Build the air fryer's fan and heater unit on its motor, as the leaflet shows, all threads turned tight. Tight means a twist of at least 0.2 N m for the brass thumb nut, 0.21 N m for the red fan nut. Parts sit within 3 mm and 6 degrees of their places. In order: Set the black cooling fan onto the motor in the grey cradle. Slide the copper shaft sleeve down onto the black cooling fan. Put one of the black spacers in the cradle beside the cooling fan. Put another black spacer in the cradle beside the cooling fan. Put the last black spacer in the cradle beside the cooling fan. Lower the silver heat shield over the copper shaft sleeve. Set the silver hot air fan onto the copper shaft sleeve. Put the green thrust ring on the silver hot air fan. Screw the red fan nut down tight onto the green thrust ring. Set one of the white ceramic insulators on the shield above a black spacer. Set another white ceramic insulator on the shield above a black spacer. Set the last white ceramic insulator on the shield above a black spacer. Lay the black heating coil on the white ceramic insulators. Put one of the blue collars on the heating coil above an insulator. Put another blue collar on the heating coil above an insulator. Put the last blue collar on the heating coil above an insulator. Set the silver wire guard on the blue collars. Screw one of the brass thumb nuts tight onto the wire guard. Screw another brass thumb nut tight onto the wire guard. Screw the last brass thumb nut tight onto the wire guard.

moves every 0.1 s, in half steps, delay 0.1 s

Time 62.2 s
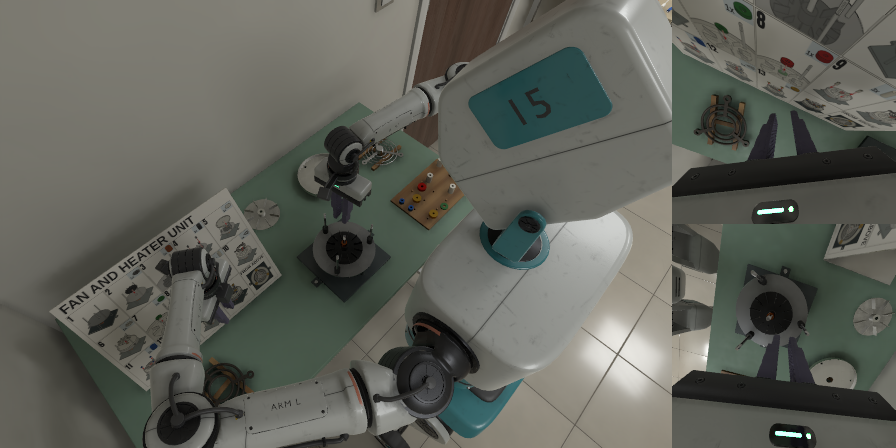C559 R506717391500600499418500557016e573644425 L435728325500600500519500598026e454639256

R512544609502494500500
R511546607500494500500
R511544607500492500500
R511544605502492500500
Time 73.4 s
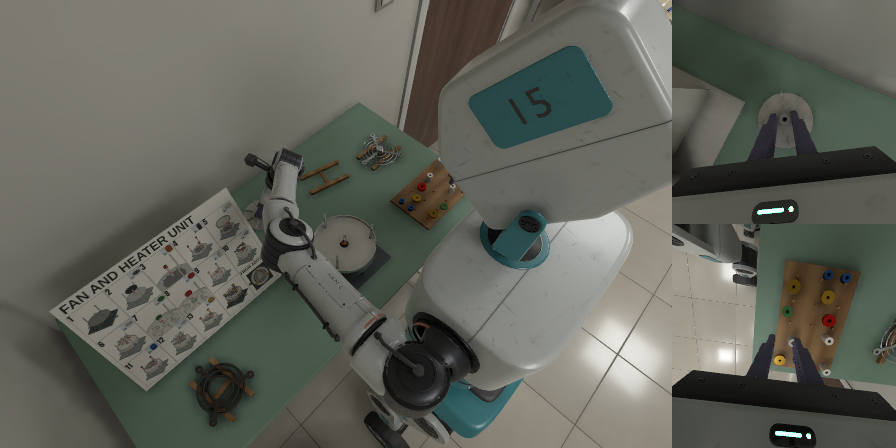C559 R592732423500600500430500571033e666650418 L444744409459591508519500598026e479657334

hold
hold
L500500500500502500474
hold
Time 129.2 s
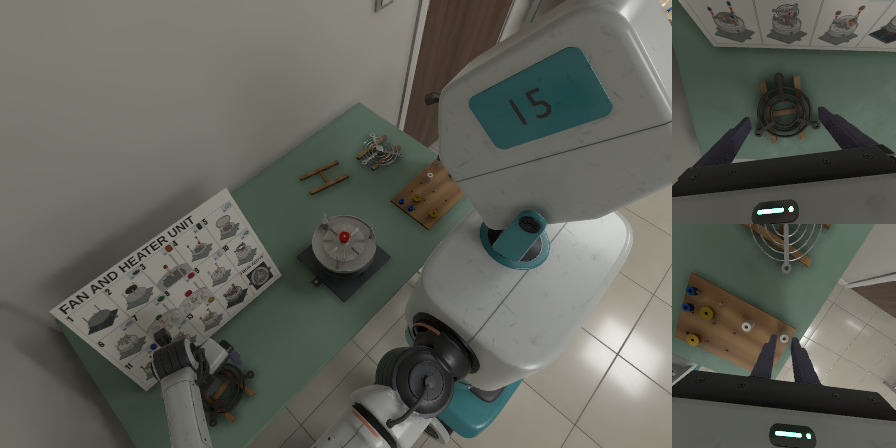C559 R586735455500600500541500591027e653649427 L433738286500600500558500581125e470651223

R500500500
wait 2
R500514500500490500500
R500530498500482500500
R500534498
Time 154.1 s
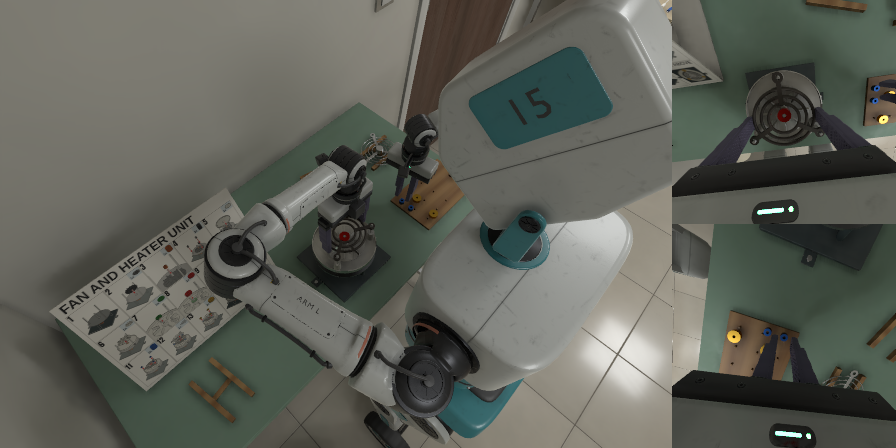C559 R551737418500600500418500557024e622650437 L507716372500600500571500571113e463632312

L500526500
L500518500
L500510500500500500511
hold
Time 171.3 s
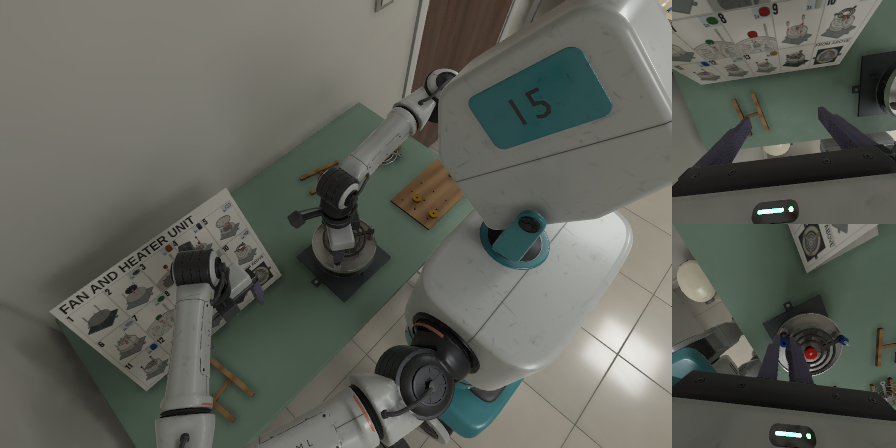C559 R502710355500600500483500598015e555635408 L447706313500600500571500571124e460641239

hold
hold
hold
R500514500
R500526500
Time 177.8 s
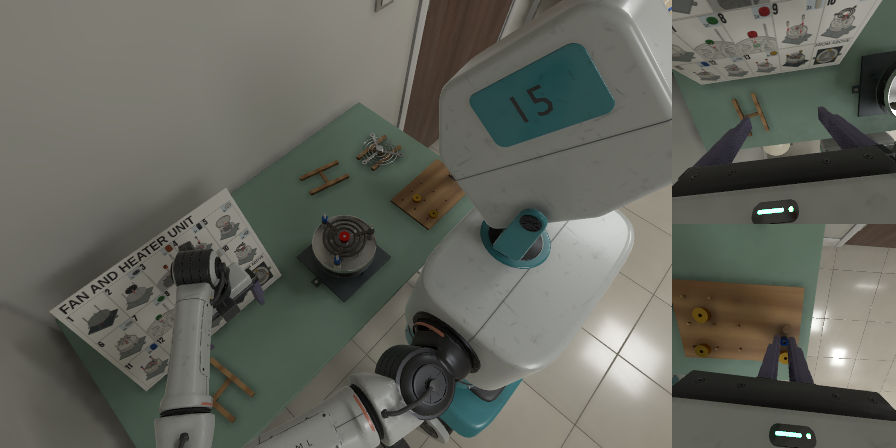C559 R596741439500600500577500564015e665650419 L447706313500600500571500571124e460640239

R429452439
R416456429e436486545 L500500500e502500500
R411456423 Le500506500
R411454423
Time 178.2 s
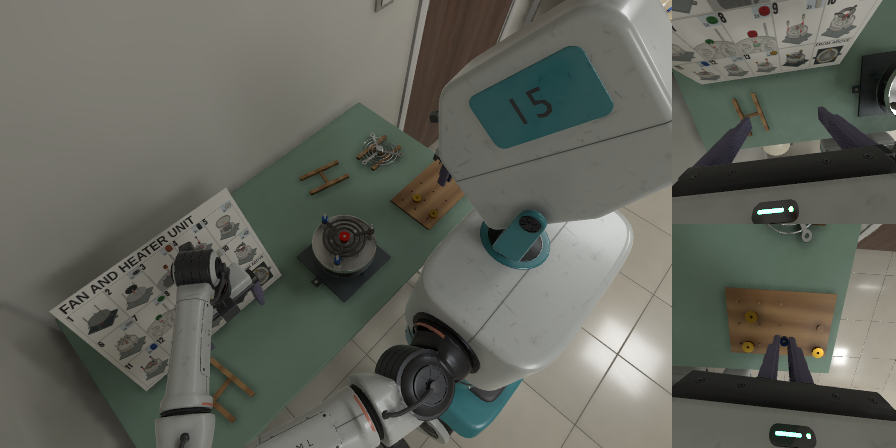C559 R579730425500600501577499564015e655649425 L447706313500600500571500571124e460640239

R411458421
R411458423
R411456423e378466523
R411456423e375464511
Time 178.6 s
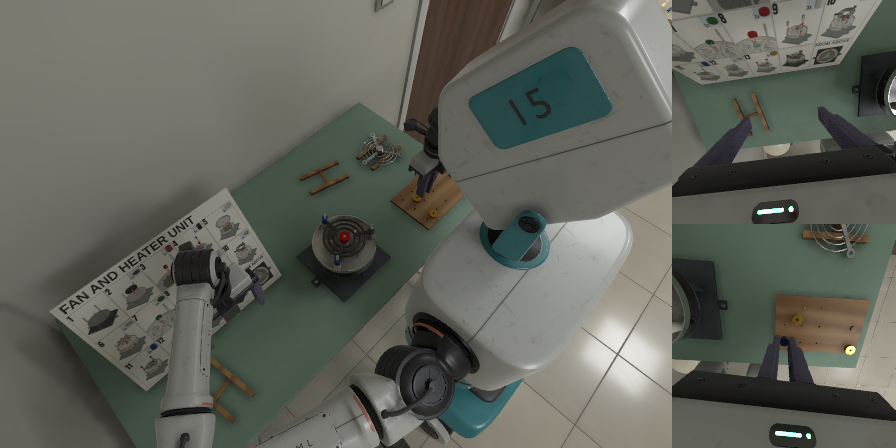C559 R557719405501600501577499564015e624641436 L447706313500600500571500571124e460641239

R411456423e375466499
R411456423e378466487
R411458423
R414462425
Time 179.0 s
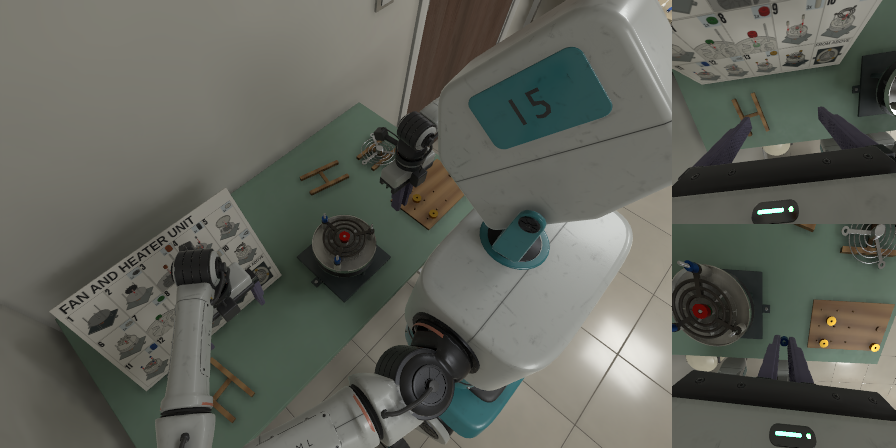C559 R538709388501600500577499564015e596633433 L447706313500600500571500571124e460641239

R427472435
R444486450
R467504471
R485518488
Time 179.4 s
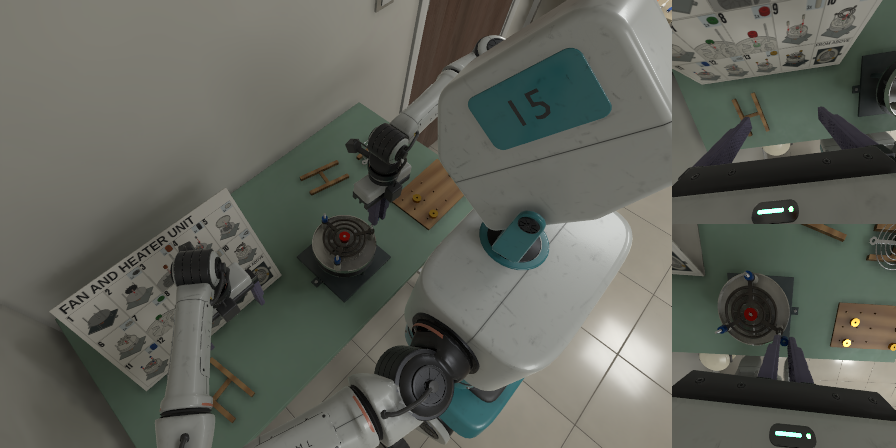C559 R526705377501600500577499564015e582631427 L447706313500600500571500571124e460641239

R496516496
R498510500
hold
hold
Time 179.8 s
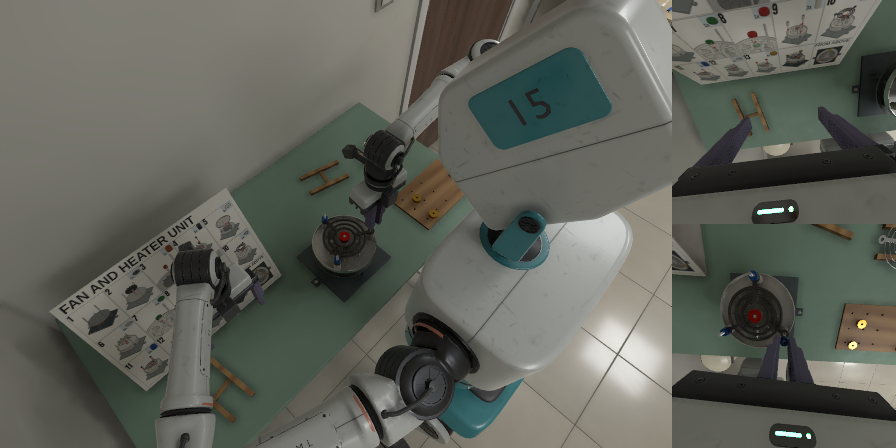C559 R524708376500600500577500564015e579632427 L447706313500600500571500571124e460641239

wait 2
R502502502
R502504502
R500508502
R500508500
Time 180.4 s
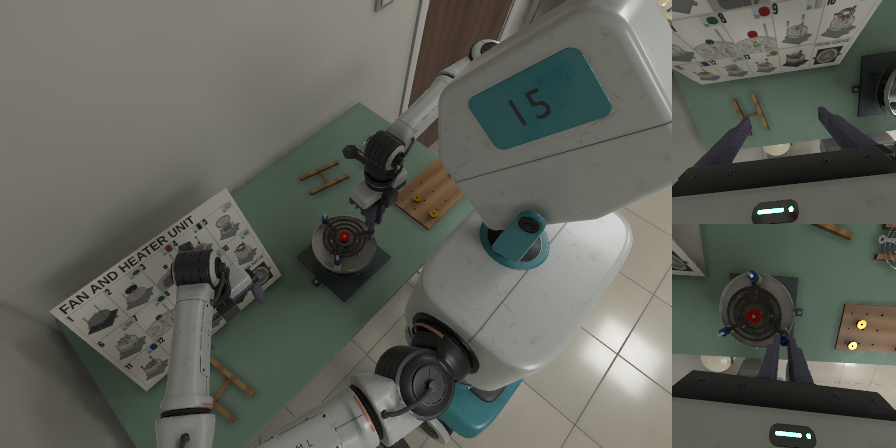C559 R524709376500600500577500564015e580632427 L447706313500600500571500571124e460641239

R500508500
R500508500
hold
hold
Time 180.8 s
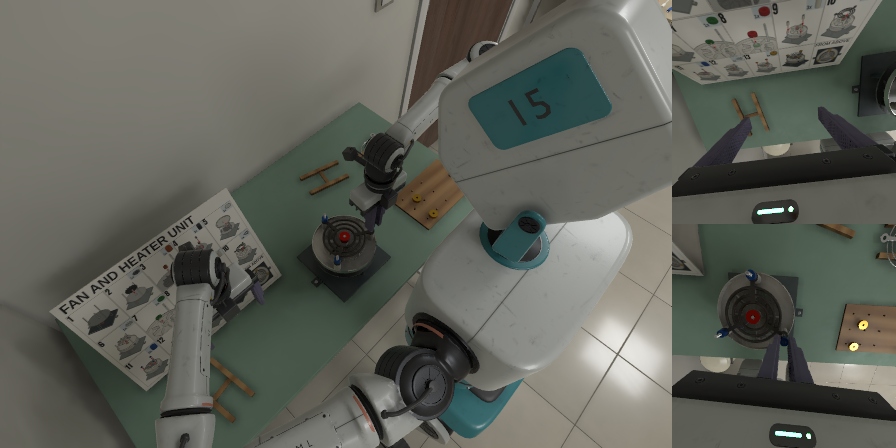C559 R524711377500600500577500564015e579633427 L447706313500600500571500571124e460641239

hold
R500512500
R500524500
R500526500
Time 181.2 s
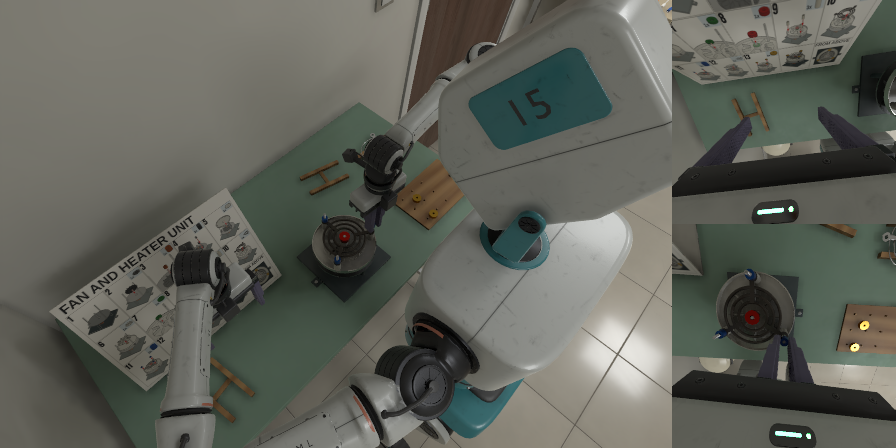C559 R524713377500600500577500564015e579634427 L447706313500600500571500571124e460641239

R500522500
R500524500
R500520500500500498510
R500504500500500500506
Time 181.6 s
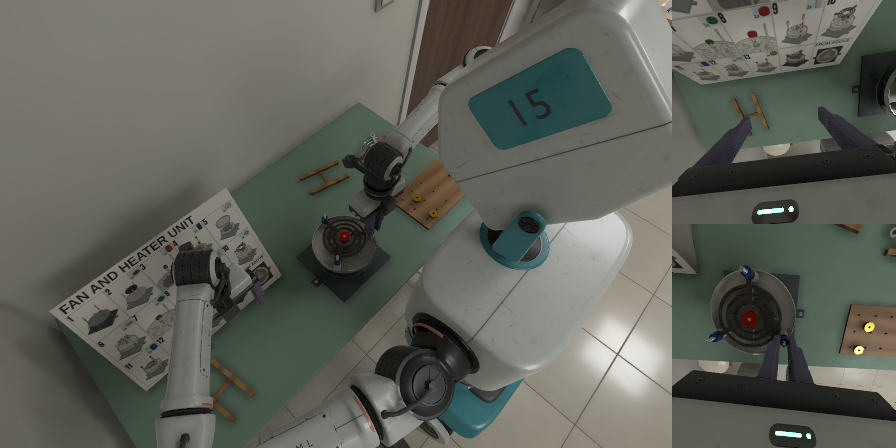C559 R524717376500600500577500564015e579636427 L447706313500600500571500571124e460641239

hold
hold
hold
hold
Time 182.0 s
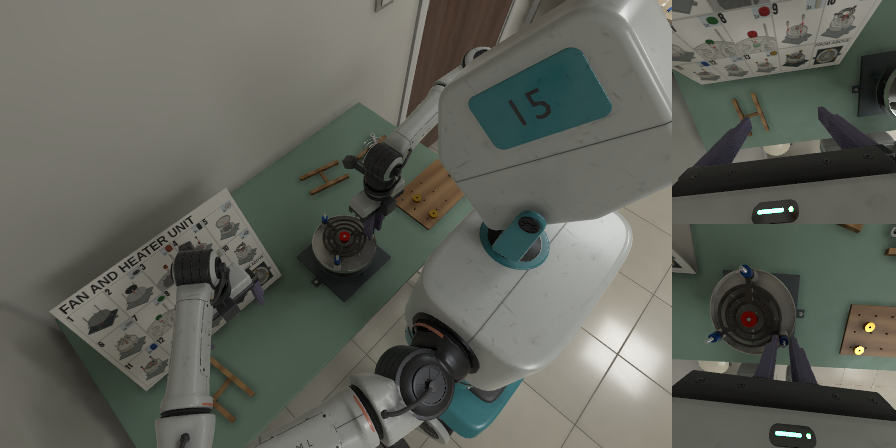C559 R524717376500600500577500564021e578637427 L447706313500600500571500571124e460641239

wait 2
R500486500
R500470500500500500513
R500456504
R501450514
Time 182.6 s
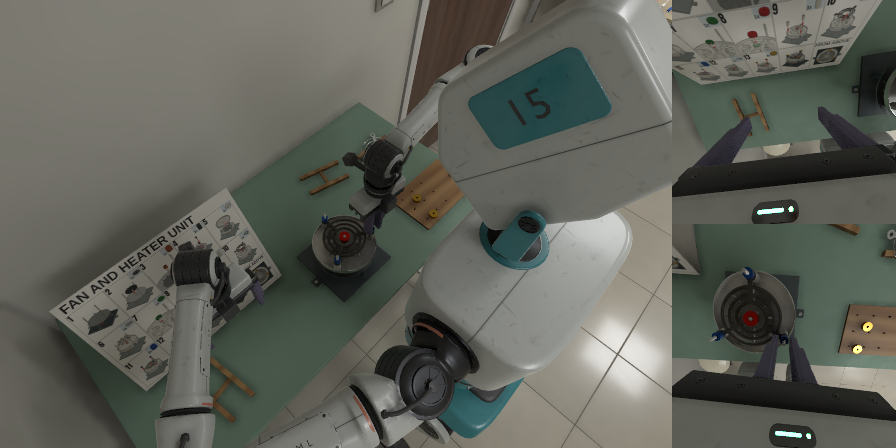C559 R524714376500600500577500564021e579635427 L447706313500600500571500571124e460641239

R506466540
R511490567e546496519
R514512591e557508524
R515528605
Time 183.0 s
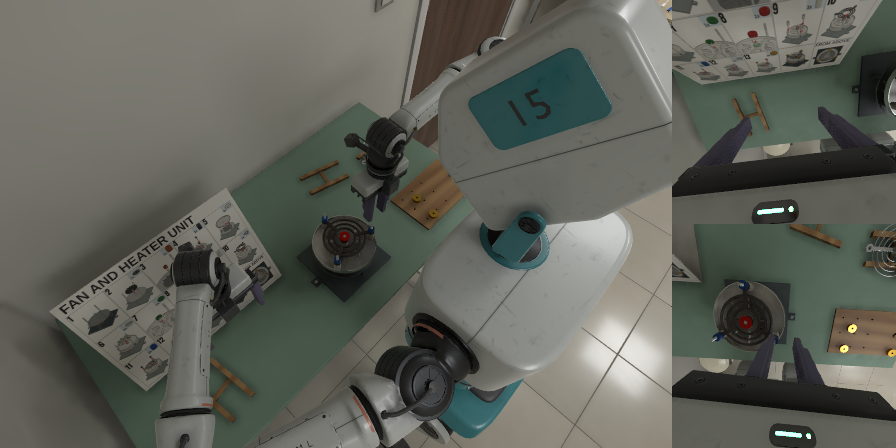C559 R526707385500600500577500564034e586632430 L447706313500600500571500571124e460641239

R516536609
R516538611
R516536609
R516536609
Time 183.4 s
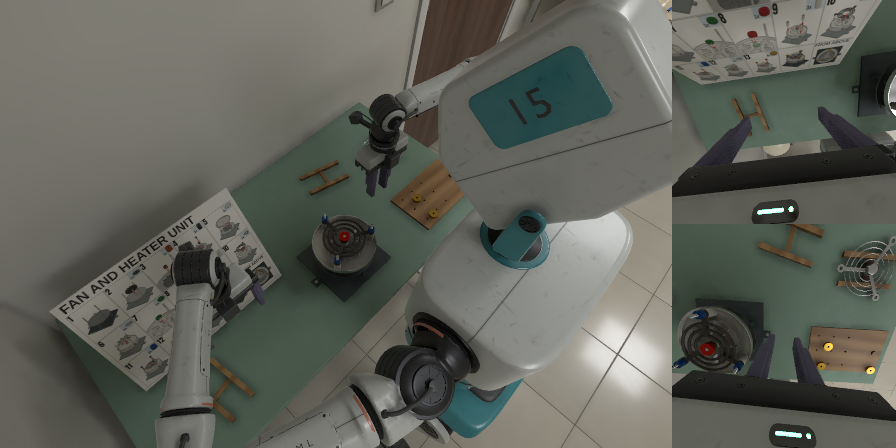C559 R529715412500600499577500564034e602639435 L447706313500600500571500571124e460641239

R516536609
R516536609
R516536609
R516536609
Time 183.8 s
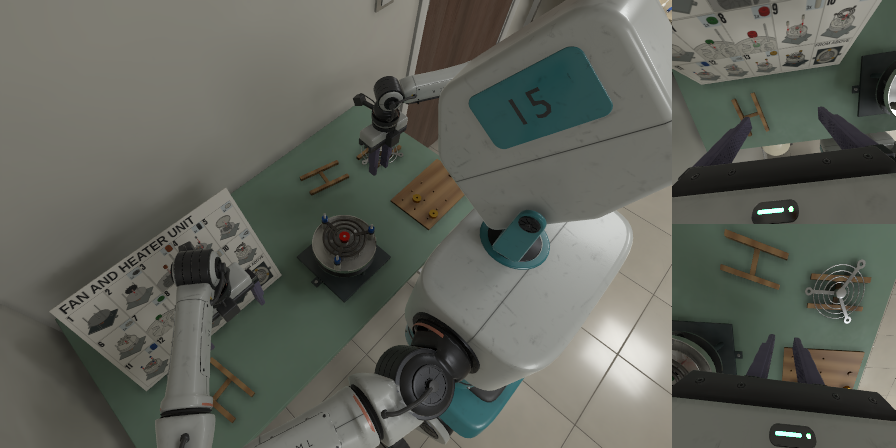C559 R532722434500600499577500564034e606643437 L447706313500600500571500571124e460641239

R515536607e498514500
R515534605
R512530591
R510528571
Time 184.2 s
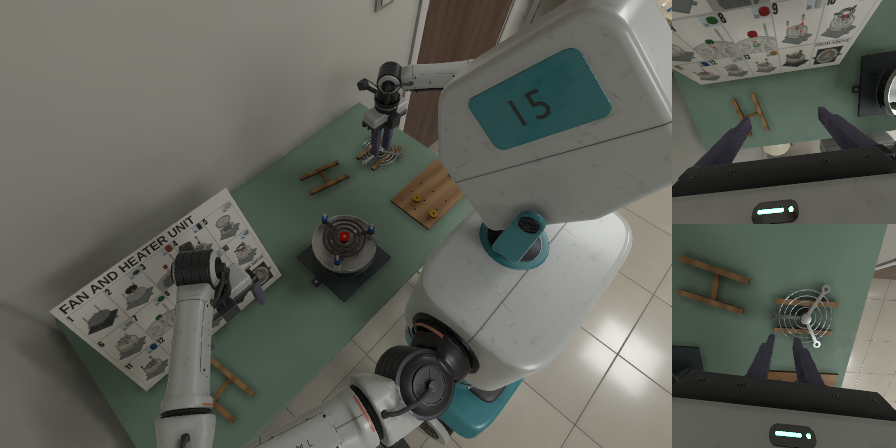C559 R537731460500600499577500564034e605649437 L447706313500600500571500571124e460641239

R505522546
R501516524
R499510510
hold
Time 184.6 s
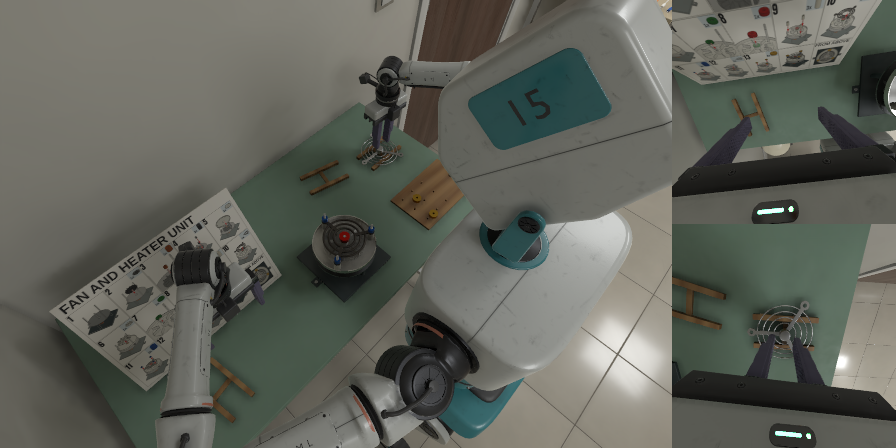C559 R538735469500600499577500564034e603651436 L447706313500600500571500571124e460641239

R498502500
hold
R500500500
hold
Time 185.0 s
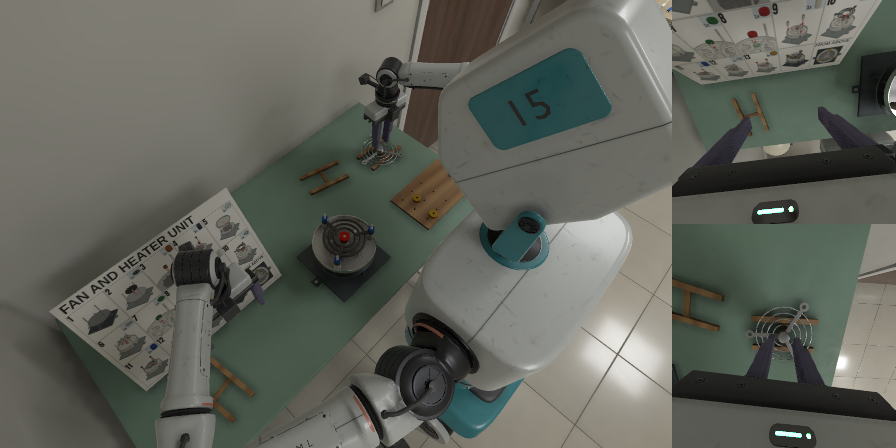C559 R537736470500600500577500564034e603652436 L447706313500600500571500571124e460641239

R500502500
R500514500
R500528500
R500532500
R500528500
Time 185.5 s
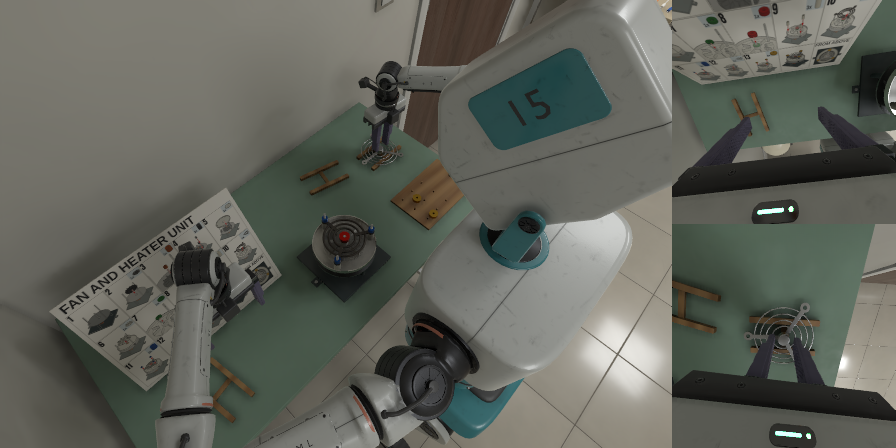C559 R537741470500600500577500564034e602654436 L447706313500600500571500571124e460641239

R500518500
R500510500
hold
hold
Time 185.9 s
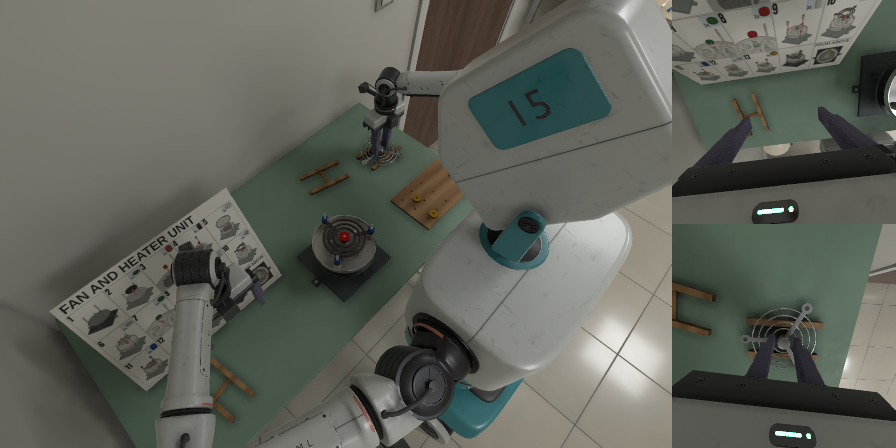C559 R537743470500600500577500564034e601655436 L447706313500600500571500571124e460641239

R500500500500500500466
hold
hold
hold
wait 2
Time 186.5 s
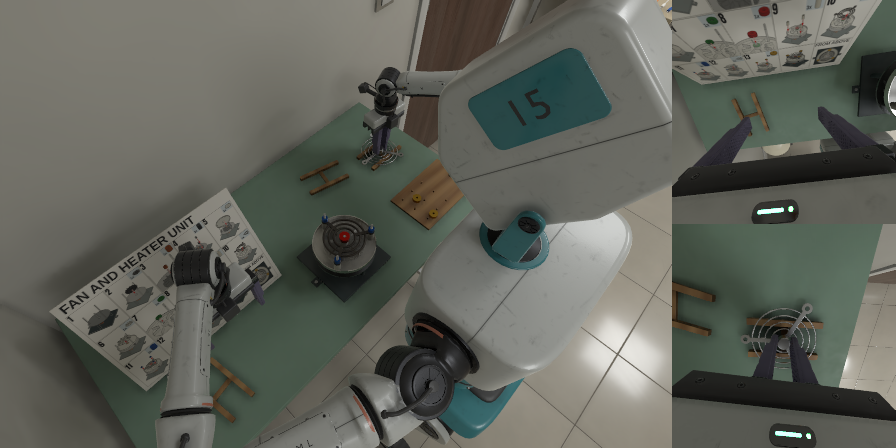C559 R537743470500600500577500564022e601655436 L447706313500600500571500571124e460641239

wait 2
R500486496
R497472486
R486458459500494500500
R476450428500488500500
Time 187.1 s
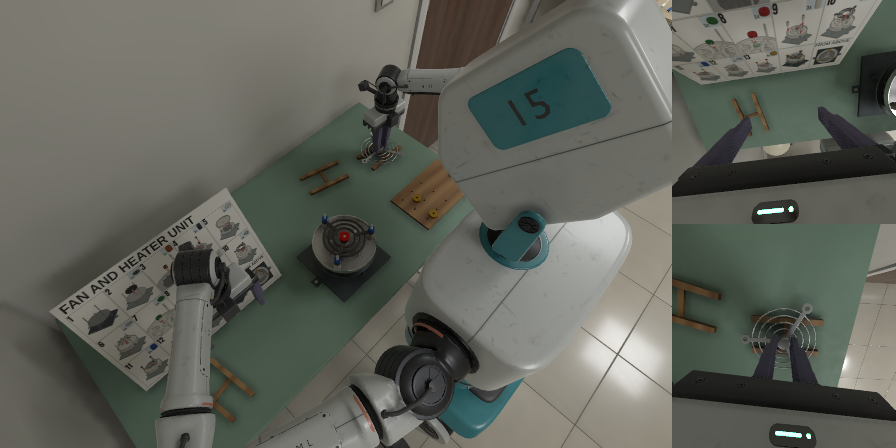C559 R537739467500600500576500565022e602654436 L447706313500600500571500571124e460641239

R470446407500484500500
R467446397498482500500
R464446391498482498500e481464496
R464446389498484498500
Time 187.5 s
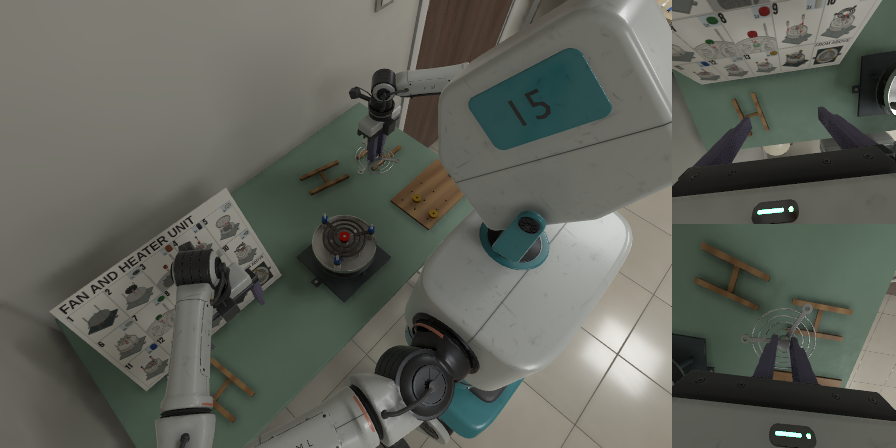C559 R529726443500600501566500575022e603645436 L447706313500600500571500571124e460641239

R464446391498484500500
R464446391498482500500
R464446391498482500500
R464446391500484500500
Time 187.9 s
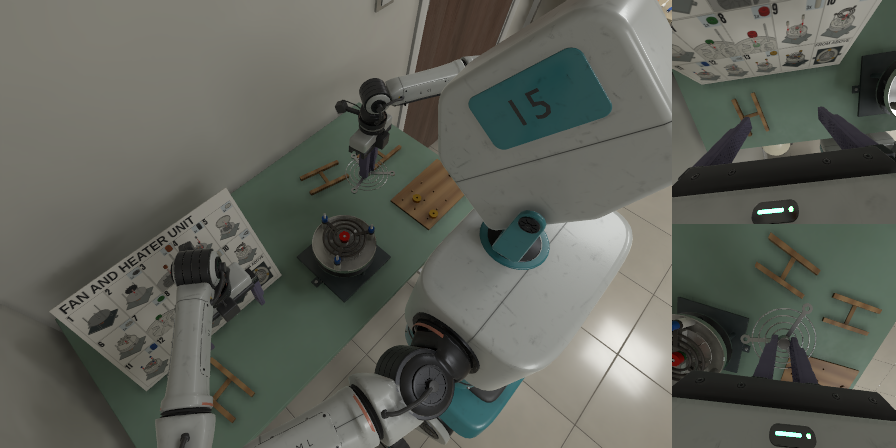C559 R522715422500600500557500582022e597640435 L447706313500600500571500571124e460641239

R464450389500482500500
R464458387498482498500
R464472385498482498500
R462484385498482500500e429480459
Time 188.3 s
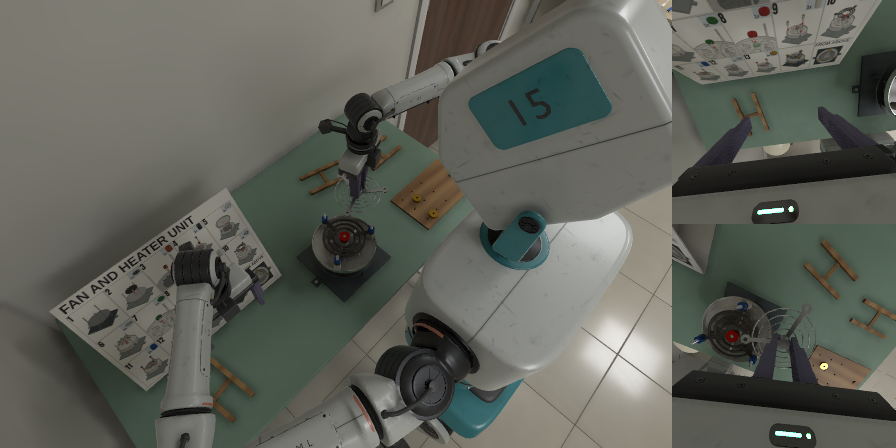C559 R514705396501600500545499589022e584634429 L447706313500600500571500571124e460641239

R465496395498484502500
R473504412500486500500
R482512442500492500500
R489514469
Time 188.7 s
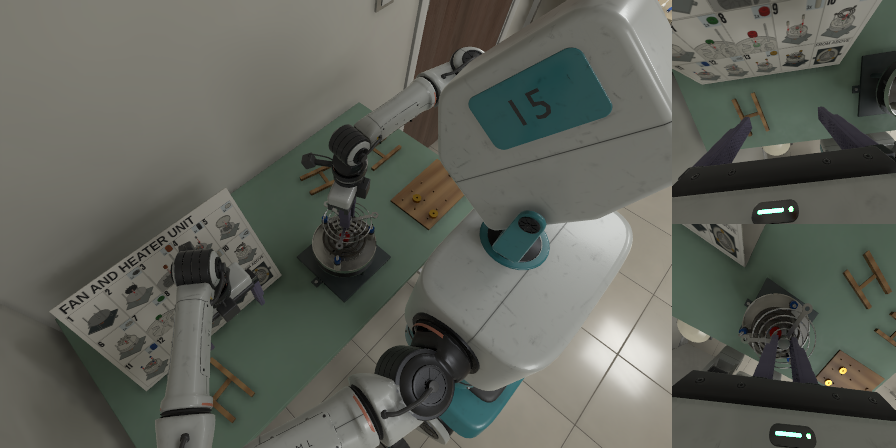C559 R508705375501600501535499594022e569632420 L447706313500600500571500571124e460641239

R495512488498500502500
R500508496
hold
hold
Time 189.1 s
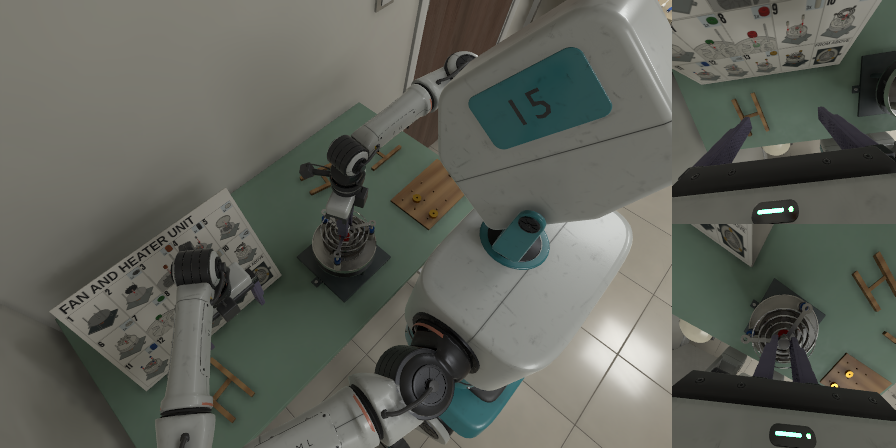C559 R507707372500600500534500594022e566633418 L447706313500600500571500571124e460641239

hold
R500502500
R498504500
R498506500500498498500
R500508500
R500510500
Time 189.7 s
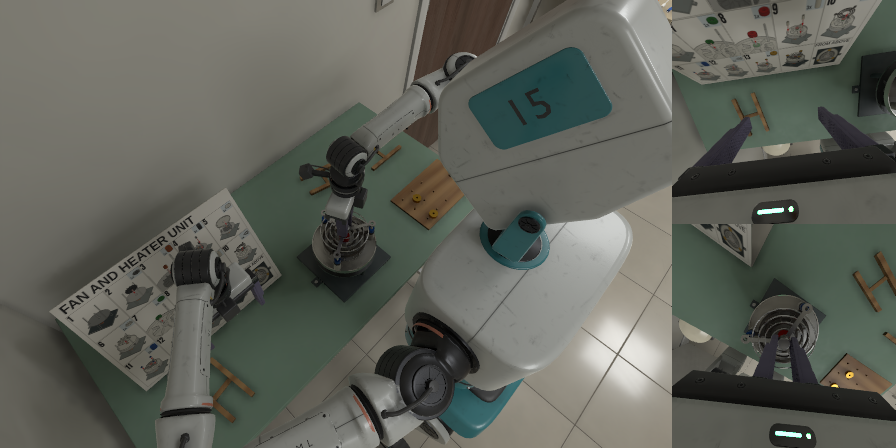C559 R506708372501600500534500594022e565634418 L447706313500600500571500571124e460641239

R500508500
R500508500
R500508500
R500510500
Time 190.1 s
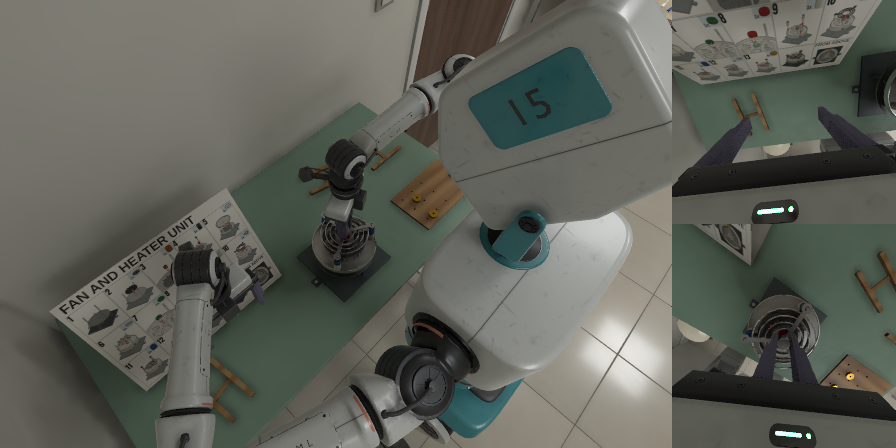C559 R506710372501600500534500594022e565635418 L447706313500600500571500571124e460641239

R500510500
R500508500
R500508500
R500506500500500500510
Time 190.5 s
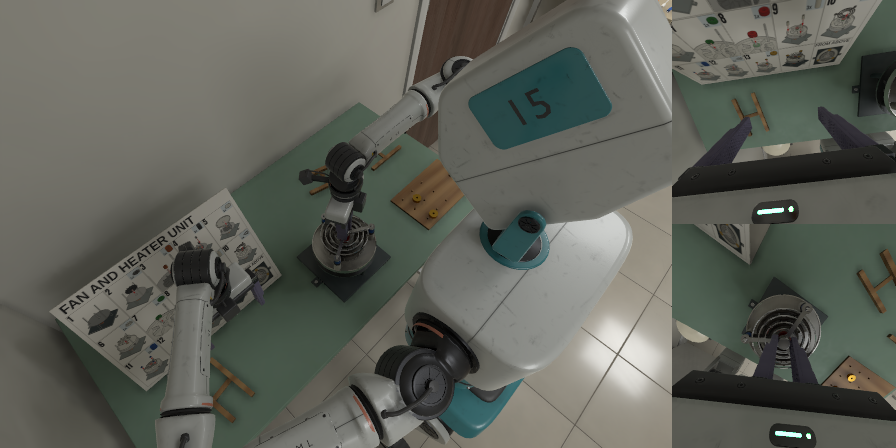C559 R506713372501600500534500594022e565636418 L447706313500600500571500571124e460641239

hold
hold
hold
hold
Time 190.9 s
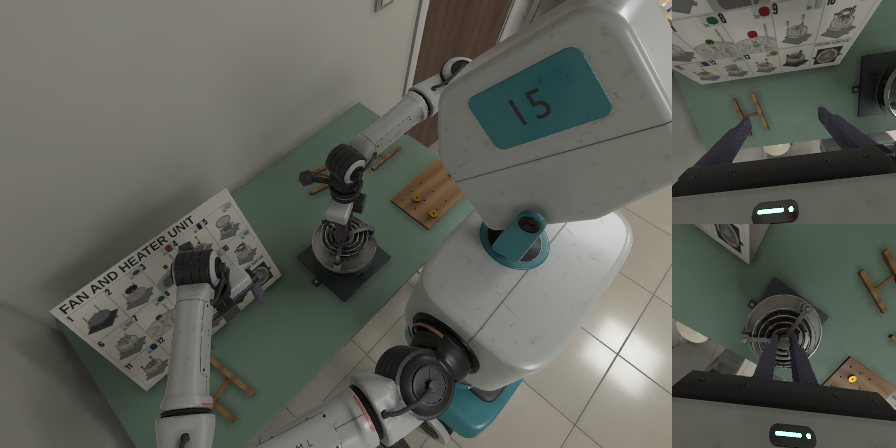C559 R506713372501600500534500594022e565636418 L447706313500600500571500571124e460641239

hold
hold
hold
R500488500
R504474502500500500503
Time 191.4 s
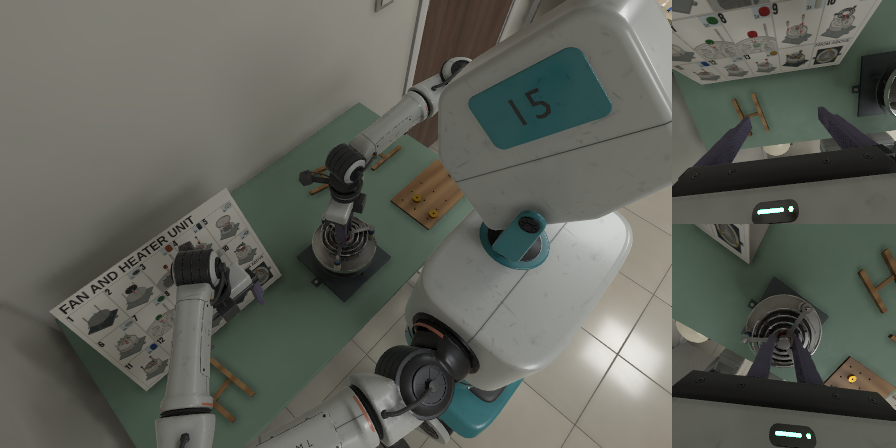C559 R506713372501600500534500594032e565636418 L447706313500600500571500571124e460641239

R519468512500494500500
R539472524500484500500
R565480541500474500500
R586492555500466500500
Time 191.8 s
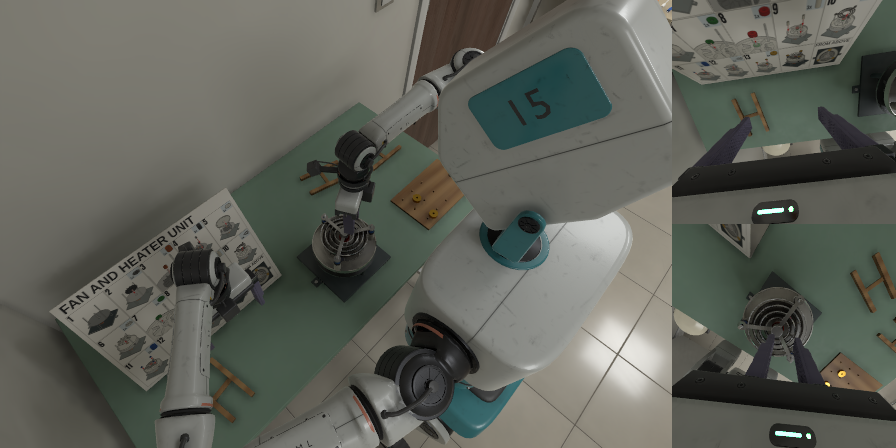C559 R515706378500600500522500597035e574633424 L447706313500600500571500571124e460641239

R597504560500466500500
R599514562500466498500
R597524560500462498500
R595534560500456498500e611524526
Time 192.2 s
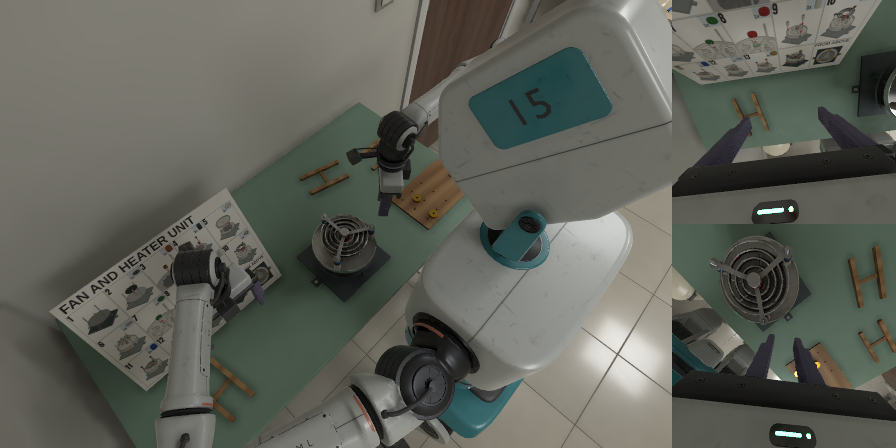C559 R534708390500600500499500600035e592635432 L447706313500600500571500571124e460641239

R595538558500456498500e614524516
R595538558500460498500e617528506
R595536558502462498500e620528495
R595536558502462498500e621524483
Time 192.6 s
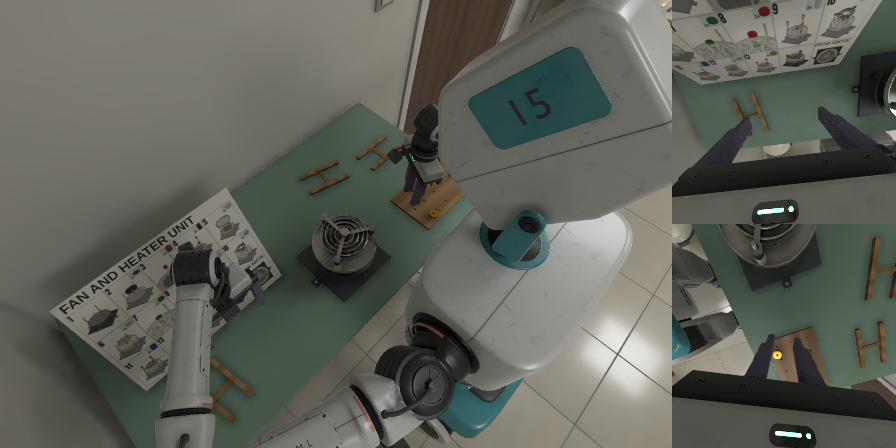C559 R557717405500600500463500593035e626642436 L447706313500600500571500571124e460641239

R593536560500460500500
R593538560500460500500
R595538558500462498500
R595536558502462498500
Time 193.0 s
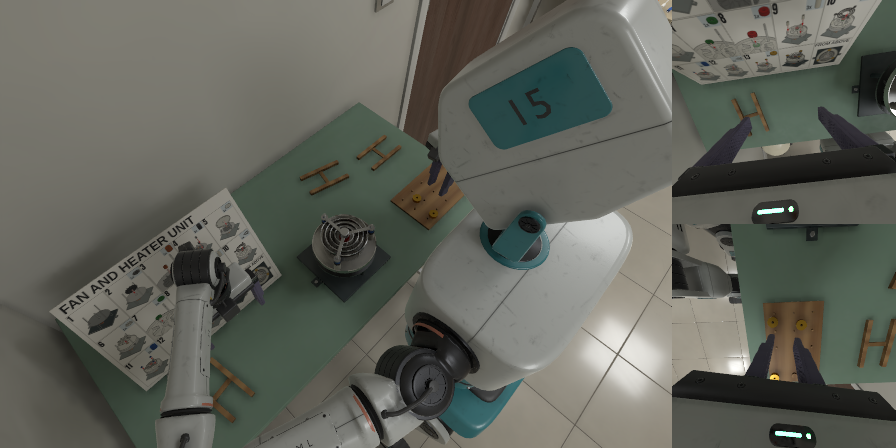C559 R578725418499600500438500578035e653648427 L447706313500600500571500571124e460641239

R593536558502460498500
R591536557500460498500
R578532550500464500500
R563528540502470500500
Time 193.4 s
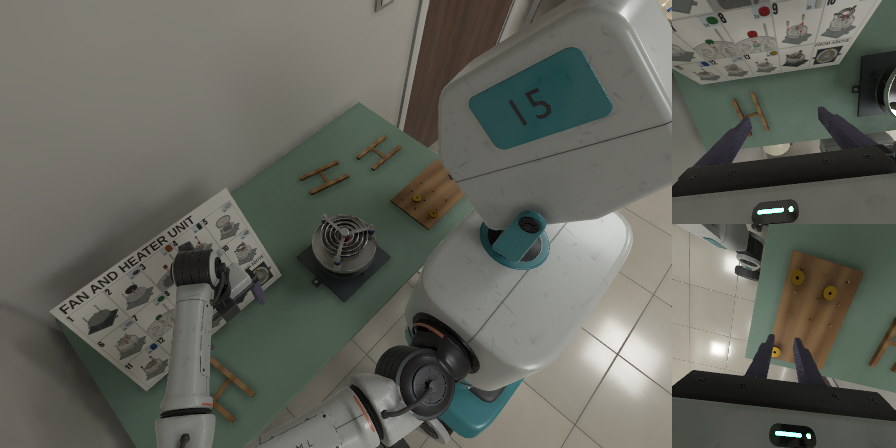C559 R598733430499600499418500557035e670651414 L447706313500600500571500571124e460641239

R541522526502482498500
R522516514
R509510507
R502506504
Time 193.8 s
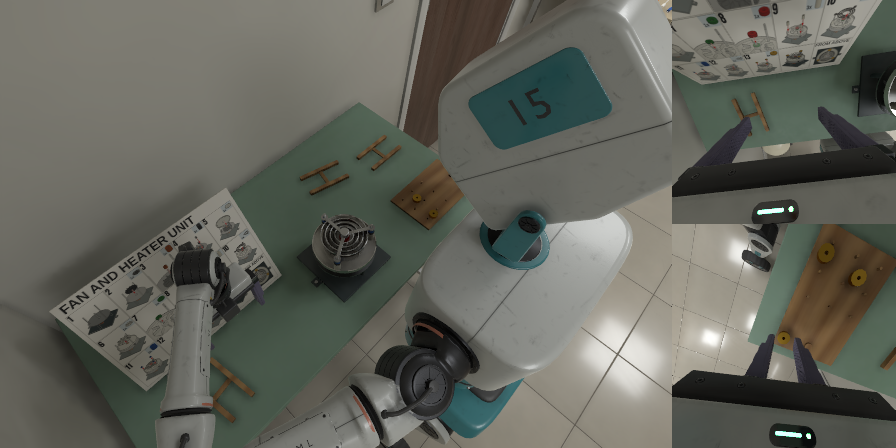C559 R604737434500600500414500550035e673651410 L447706313500600500571500571124e460641239

hold
hold
hold
R500514500
R498530500
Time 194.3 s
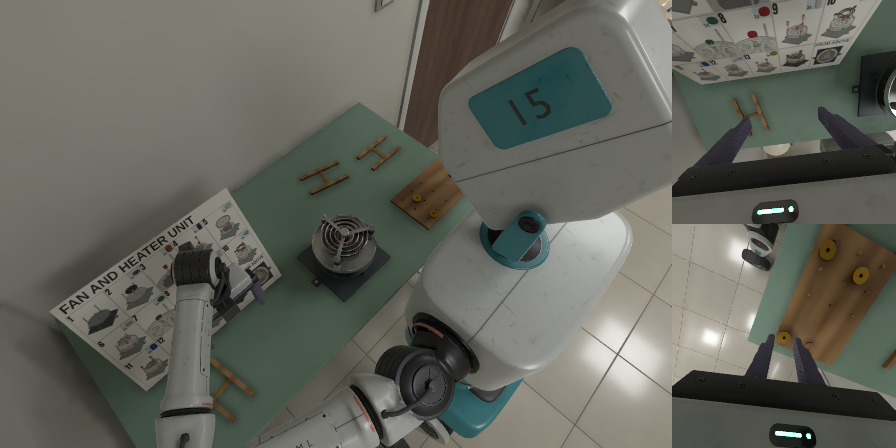C559 R604738435500600500414500550035e673651411 L447706313500600500571500571124e460641239

R500532500
R500528500
R500518500
R500508500
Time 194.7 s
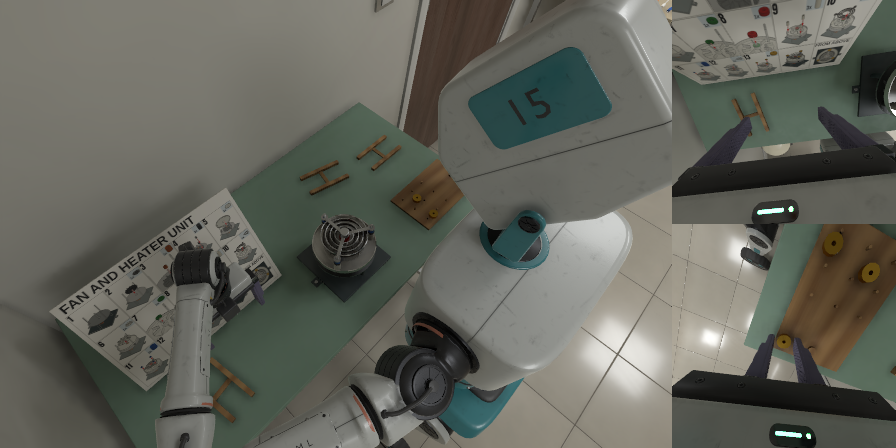C559 R604745435500600500414500550035e671651413 L447706313500600500571500571124e460641239

R500504500
hold
hold
R500498500500498500465
